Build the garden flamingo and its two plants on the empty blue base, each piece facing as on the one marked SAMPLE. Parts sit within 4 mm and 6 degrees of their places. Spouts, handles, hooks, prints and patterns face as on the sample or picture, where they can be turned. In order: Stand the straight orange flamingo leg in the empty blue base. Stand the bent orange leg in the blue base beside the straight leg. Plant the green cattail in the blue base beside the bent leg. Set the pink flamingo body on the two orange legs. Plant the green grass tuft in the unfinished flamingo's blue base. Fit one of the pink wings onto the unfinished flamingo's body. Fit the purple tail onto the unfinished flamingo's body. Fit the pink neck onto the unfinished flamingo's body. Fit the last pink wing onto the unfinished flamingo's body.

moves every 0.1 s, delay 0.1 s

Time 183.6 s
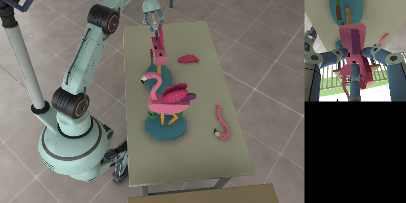C557 R507717506521585452587461468029t500477646i520511646m480511646e452663460

R501506497
R500502499
hold
R500500500t500504500i496498500m504498500
hold
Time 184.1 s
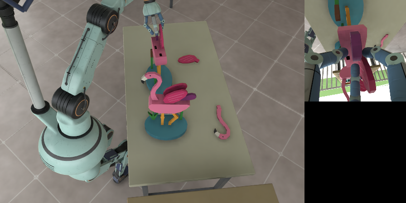C557 R508719505521586453587461468029t500477646i520511647m481511646e452662459

Rt500504500i496498500m504498500
Rt500504500i496497500m504498500
Rt500504500i496497500m504498500
Rt500504500i496497500m504498500
Rt500504500i495498500m504497500
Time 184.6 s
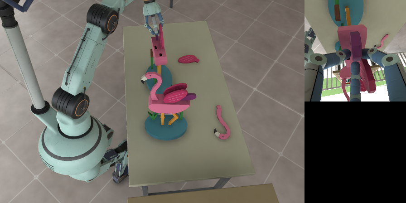C557 R508719505521586453587461469016t500484646i514508647m486508647e452663459

Rt500504500i499500500m504497500
Rt500499500m504497500
Rm505497500
Rt500507497i490493495m508496496
Rt500521489i474485482m523487482
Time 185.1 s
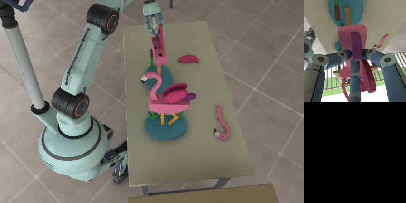C557 R508719504521586452587461468010t500485646i512508647m491505647e452663459

Rt500525485i469482475m528484475
hold
R500501500t500526483i469479472m528484475
R501504500500500500500t500528480i466477467m529483472
R502507499t500530478i464476463m531481469
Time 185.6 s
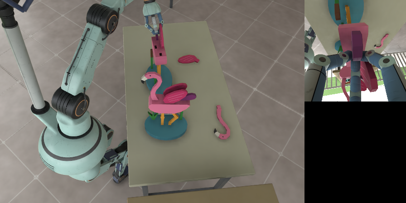C557 R508719504521585452587461469003t500489645i509508646m495503644e452663459

R502510498t500530478
R502513497i465475463
R502515498i465476464m531481467
R503517499
R503517500
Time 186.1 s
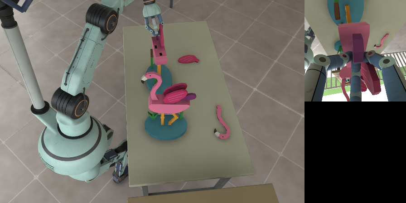C557 R508720503521585452587461469003t500490644i508510646m496505643e452662458

hold
hold
R503512500
R503508500
R503504500
R502501500t500522486i472479475m525484478
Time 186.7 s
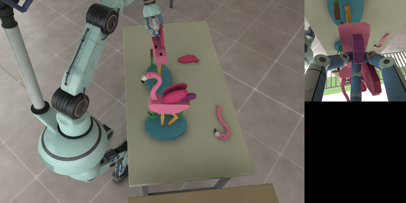C557 R508720503521585452587461469003t500490644i508510646m496505643e452662458

Rt500508496i489492494m509494494
R501501500t500499500i501501500m499501500
Rt500497500i502502500m497502500
Ri502501500m497502500
hold
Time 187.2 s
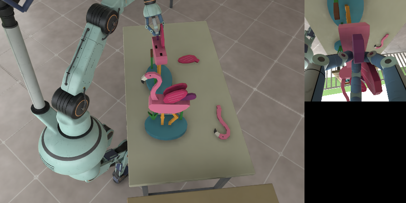C557 R508720503521585452587461469009t500487645i510512646m493506643e452662458

Ri501500500
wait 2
R499497502t500499500
R498494504t500499500
R498492505
R498493504t500501500i502500500m498501501
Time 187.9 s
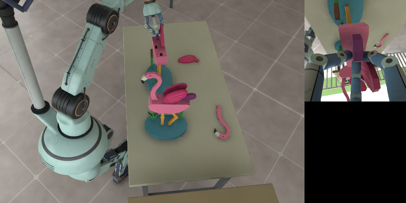C557 R508718504521585452587461469011t500486644i511512646m493507643e452663459

R499496502t500501500
Rm498501500
Rt500499501i501499500m497501501
R500500500t500497501i502498500m496501501
Rt500496501i503498500m495501502
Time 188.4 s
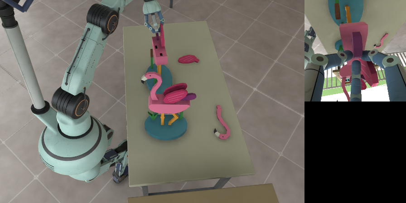C557 R508717505521585452587461469014t500486645i513511646m489508644e452663459

R501502499t500497501
R502504499
R502505498
R502505498m499501501
Rt500499501m498501501
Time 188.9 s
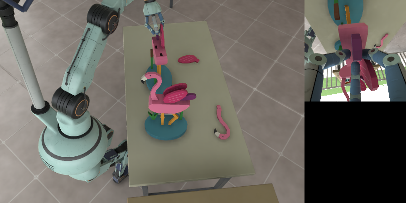C557 R508719504521585452587461469019t500483646i515510646m486509646e452663459

hold
Rt500504500i497497500m503497500
Rt500505500m504497500
Rt500506500i497497500
Rt500505500i496498500m504498500
Rt500500499i501500500m504498500
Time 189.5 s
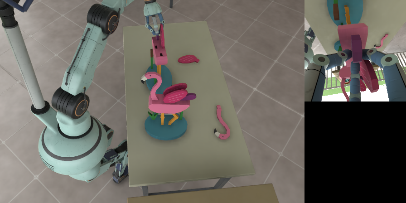C557 R509719504521585452587461469013t500486647i513508647m488507646e452663459

Rt500499499i501500500m504498500
Rm504497500
Rm502499500
Rt500510495i487492492m512493492
Rt500517491i479487486m520489485
Rt500517491i478487485m520488484
R501502502t500519489i476485483m522487482
